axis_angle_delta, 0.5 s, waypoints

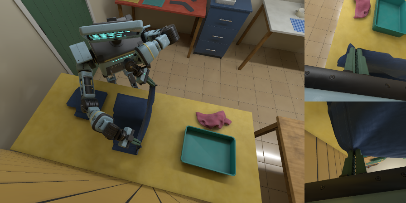R 745 -165 205, 48 52 -71, -70 71 5, 4. L 467 92 322, 47 53 -71, 74 -67 -1, 3. Base. Camera 947 -205 1126, -40 25 -88, 48 87 3

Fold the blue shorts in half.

right position: 0.0 0.0 0.0; gripper: 0.0
left position: 0.0 0.0 0.0; rotation: 0.03 -0.09 1.00 0.1; gripper: 0.0
